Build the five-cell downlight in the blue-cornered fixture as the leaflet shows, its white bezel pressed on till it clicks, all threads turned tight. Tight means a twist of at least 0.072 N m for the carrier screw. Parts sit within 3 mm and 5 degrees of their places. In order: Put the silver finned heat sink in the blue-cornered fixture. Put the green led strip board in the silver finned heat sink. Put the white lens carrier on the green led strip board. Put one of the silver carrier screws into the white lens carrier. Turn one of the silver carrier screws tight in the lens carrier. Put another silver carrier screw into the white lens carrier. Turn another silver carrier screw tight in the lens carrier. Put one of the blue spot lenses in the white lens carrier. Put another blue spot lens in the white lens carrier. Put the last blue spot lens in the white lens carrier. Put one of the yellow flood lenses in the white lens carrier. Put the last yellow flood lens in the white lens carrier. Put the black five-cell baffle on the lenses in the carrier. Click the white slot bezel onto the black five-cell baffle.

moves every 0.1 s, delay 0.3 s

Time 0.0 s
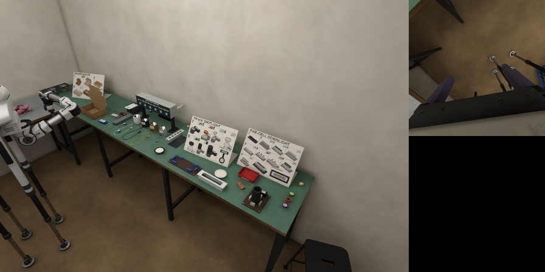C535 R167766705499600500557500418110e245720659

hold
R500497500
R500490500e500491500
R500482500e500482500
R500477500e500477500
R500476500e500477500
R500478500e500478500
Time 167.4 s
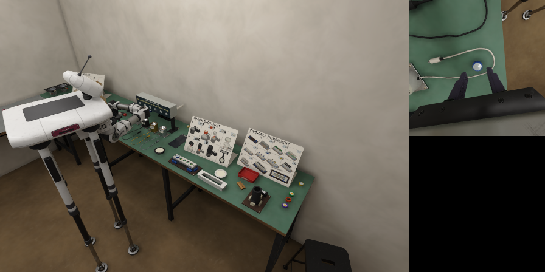C535 R299801714500600500439500421044e378737671

R500508500
hold
hold
R500499500500500500460
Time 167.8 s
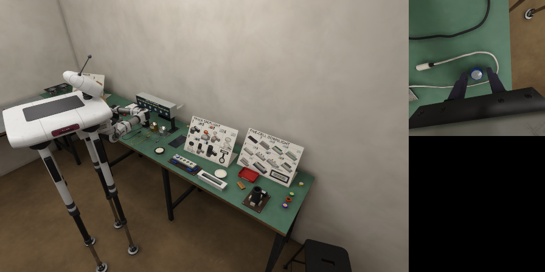C535 R298809714500600500439500421044e378741671

R500500500500500500460
R500500500500500500460
R500500500500500500463
hold
hold
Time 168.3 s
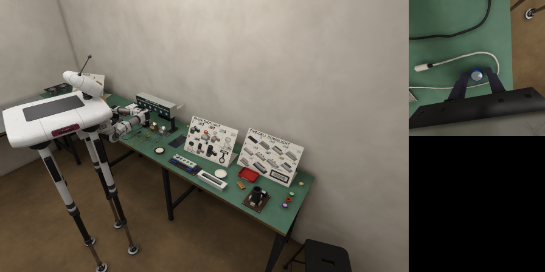C535 R298809714500600500439500421030e378741671

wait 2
R500494500
R502487498
R512478491
R523470484
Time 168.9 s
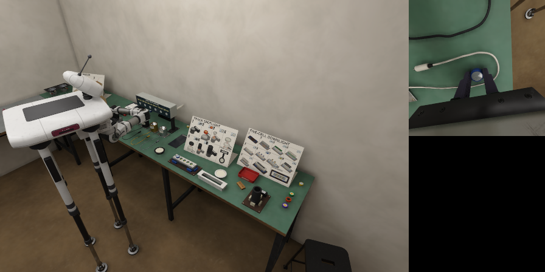C535 R298808714500600500439500421027e378740671

R531467478
R536469474
R539472471
R541476470
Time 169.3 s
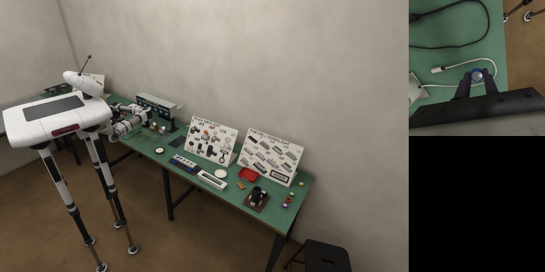C535 R307797708500600501439501421027e387734665

R542481469
R544486468
R545493467
R545499466
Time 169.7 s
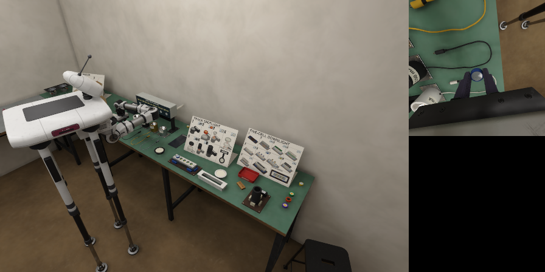C535 R324786696500600501439501421027e404728651

R546502466
R546502467
R545500467
R545498467499499500500
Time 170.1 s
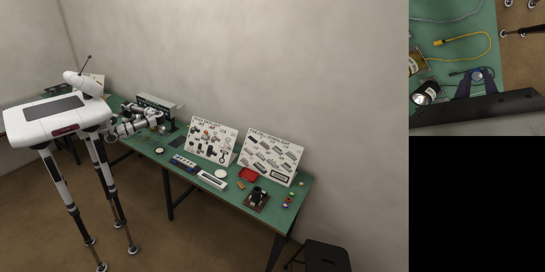C535 R344785681500600501439501420027e418727629

R545497467
R545496467e507504435
R545496467e502504434
R545496467e497503433
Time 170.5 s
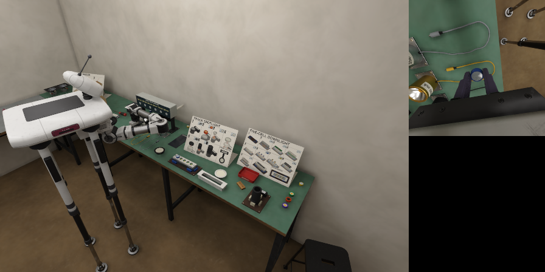C535 R364784667500600501440500420027e426727601

R545498467
R545498467
R545500467
R545500467
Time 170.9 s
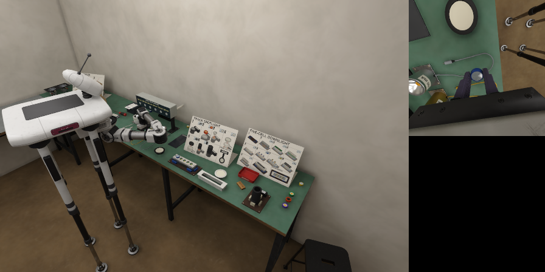C535 R383782653500600501440500420027e425729572

R546501467
R546501467e479505459
R545501467e479508466
R545501467e480506471
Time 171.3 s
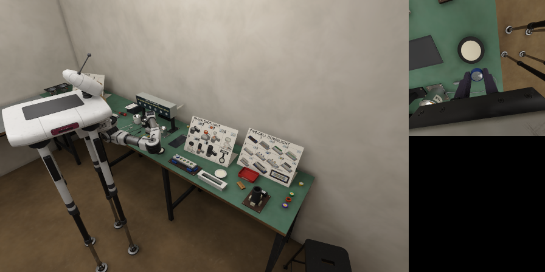C535 R403782638500600501440501420027e416731549

R545502466e481503475
R545502466e483499479
R545501467e486500484
R545501467
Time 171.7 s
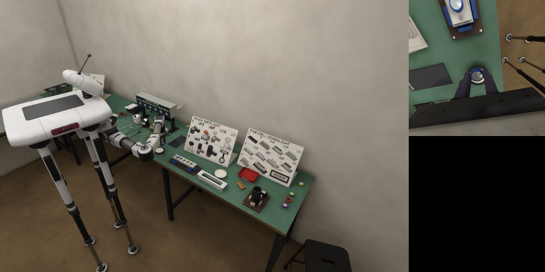C535 R423783624500600501440500420027e407733535

R545502467
R545502467
R545502467499501500500
R545503467
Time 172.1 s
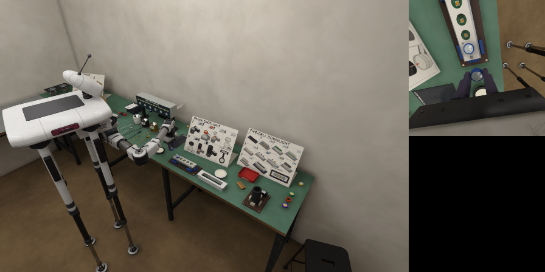C535 R442784610500600501440501420027e402734528

R544506468
R542508470
R535509475
R526508482
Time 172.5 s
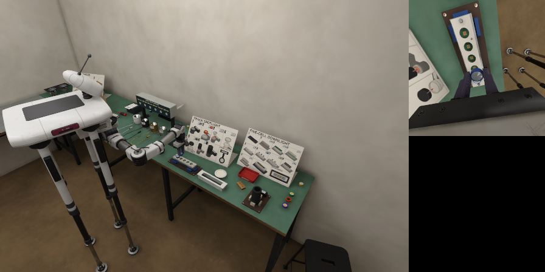C535 R462785595499600500439500420027e401733528

R516506489
R510504494
R505502497
hold
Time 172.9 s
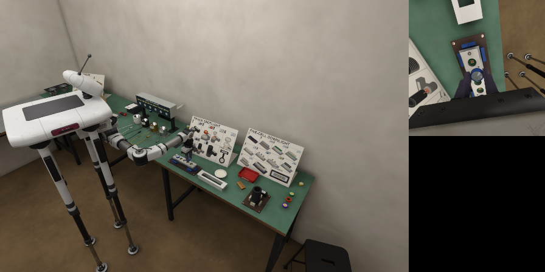C535 R473789586499600500439500420027e403734530

hold
hold
hold
R502510504501500500500
R505519507
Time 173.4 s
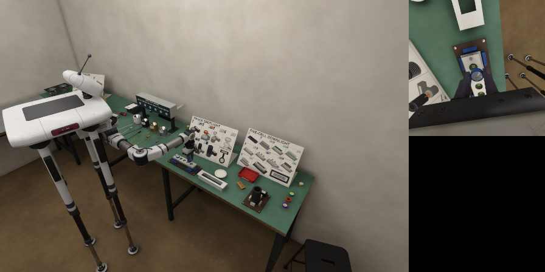C535 R475789586500600500439500420027e403734530

R504519506501499501500
R501512502
R500507500
R500506500
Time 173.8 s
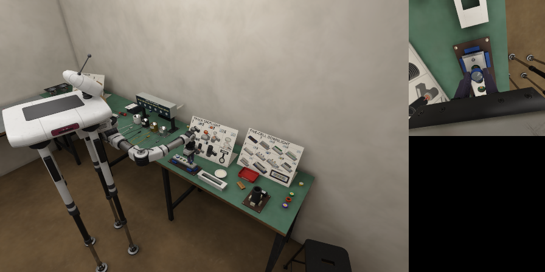C535 R476795588499600501440500420027e405737532

R501507501
R500507501
R499505500
hold
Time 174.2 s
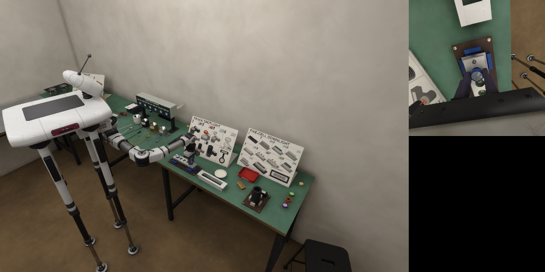C535 R476798588499600501440501420027e405739532

hold
R499501500500500500513
hold
hold
hold
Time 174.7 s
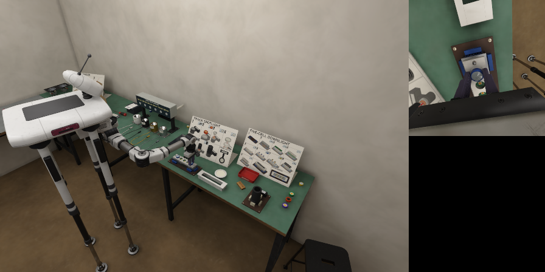C535 R476799588500600501440501420027e404739532

hold
hold
hold
hold
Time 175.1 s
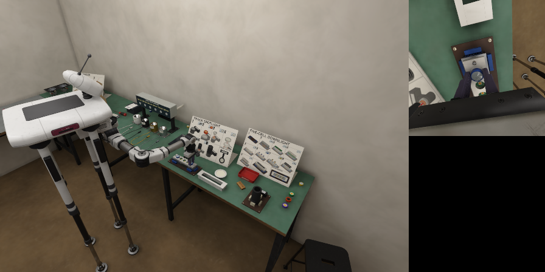C535 R476799588500600501440501420039e404739532

R500495500
R500486500
R502475501500500500504
R505467503499501499500
R508460506498501498500
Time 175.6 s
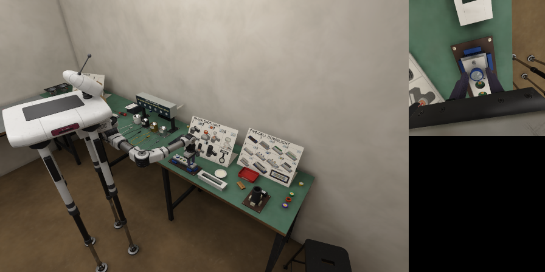C535 R476798588500600501440501420040e404738532

R511455507498501497500
R513452508497501497500
R513451509497501497500
R513451509497502497500
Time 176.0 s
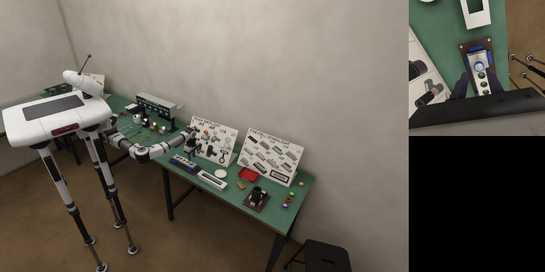C535 R478783589502600499439501421044e407729534

R513451509497502497500
R514452509497502497500
R515452510497503497500
R515456510497503497500
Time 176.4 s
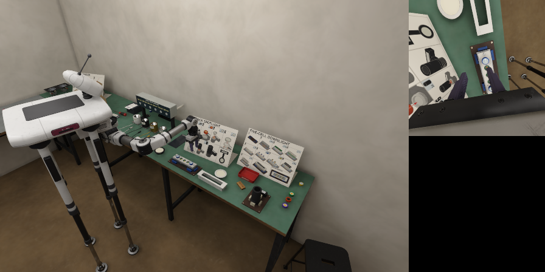C535 R484761593506600495437500422044e411716542

R514461509497503497500
R510473506497502498500
R505488502
R501498500
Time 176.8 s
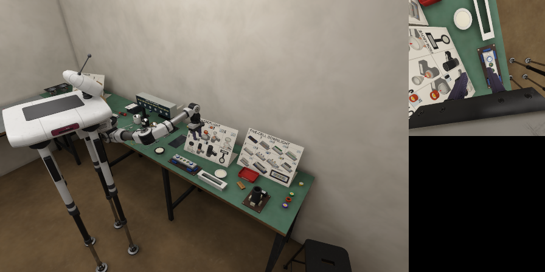C535 R490742597510599490434499424044e414705553

hold
hold
R500500500
hold
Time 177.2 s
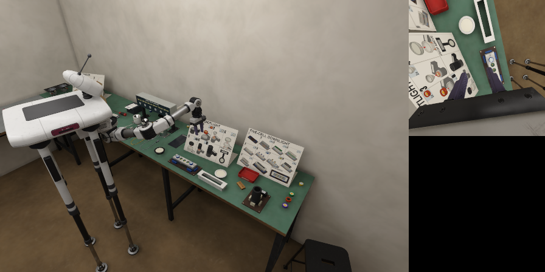C535 R492736598511599488433498425044e414704555

R501500499
hold
R500501500
hold
hold
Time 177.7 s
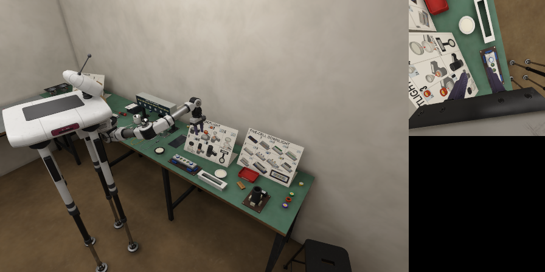C535 R492736598511599488433498425044e414704555

hold
B501502502
B503506506
B504510512
B506514517
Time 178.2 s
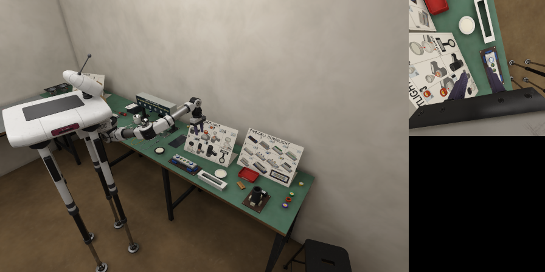C535 R492737598511599488434499425044e414704556

B507519521
B509523524
B510526529
B511530533
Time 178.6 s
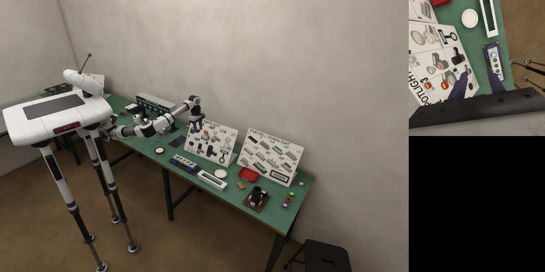C535 R489737611511599489437499423044e412704568

B512533536
B514536539
B514538542
B515540544
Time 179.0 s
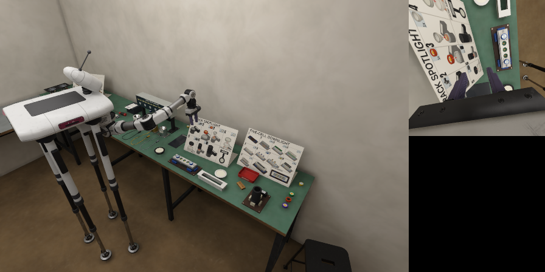C535 R479737641512599490444499417044e406704592

B515542546
B516543548
B516544549
B516545549
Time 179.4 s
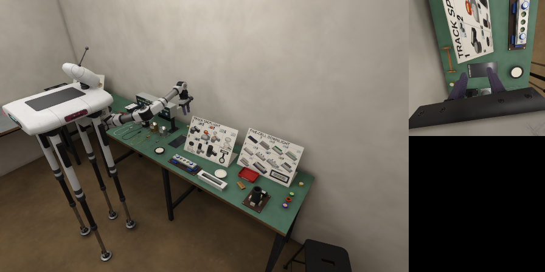C535 R460737682513599491455498411044e394704625

B516545549
B516545549
B516544549
B516543547
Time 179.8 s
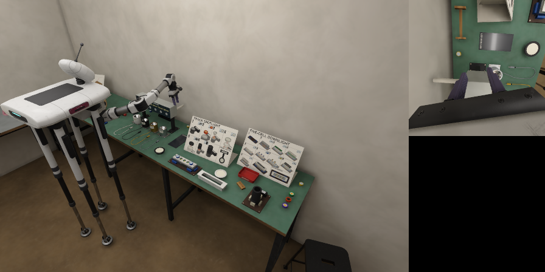C535 R432737725515599493469498405044e375704659

B515541545
B514539543
B513536540
B513533537
